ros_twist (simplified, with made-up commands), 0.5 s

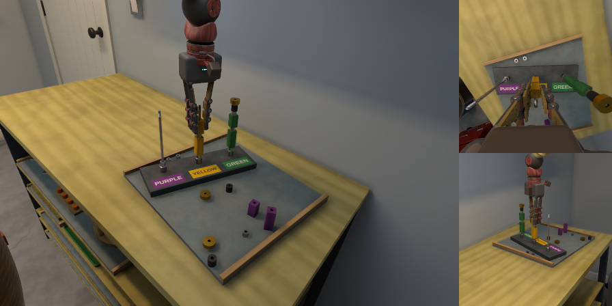R 640 -163 159, 0 -1 -100, 87 -49 0, 21. Base. Camera 107 -547 496, 74 40 -54, 51 -85 8

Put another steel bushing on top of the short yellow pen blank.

twist: {linear: {x: -0.009, y: -0.016, z: 0.002}, angular: {x: 0.00, y: 0.00, z: 0.00}}
gripper: {position: 0.029}
cmd_vel: {linear: {x: 0.000, y: 0.000}, angular: {z: 0.000}}
